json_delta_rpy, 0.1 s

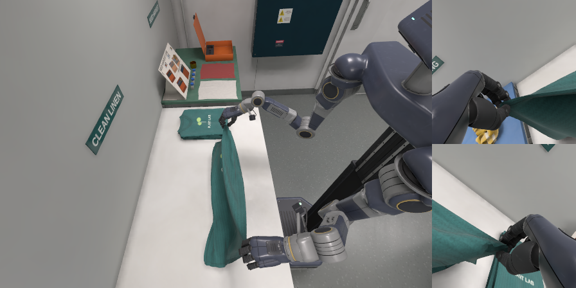R 518 -341 230, 25 0 -97, 97 -1 25, 0, tips 17 44 122, 22 60 126, 4 59 125, -13 53 122, -28 55 109. L 470 305 333, 39 0 -92, -92 0 -39, 0, tips 15 -47 121, 23 -58 125, 4 -57 124, -13 -52 122, -28 -54 110. Base. Camera 539 427 1030, 4 -62 -78, -100 1 -5

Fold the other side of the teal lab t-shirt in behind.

{"right": {"position": {"x": -0.9, "y": 0.6, "z": 12.1}, "rotation": {"roll": -0.4, "pitch": -1.2, "yaw": 0.0}}, "left": {"position": {"x": 5.4, "y": 0.9, "z": 17.6}, "rotation": {"roll": -0.1, "pitch": -1.5, "yaw": -0.3}}}
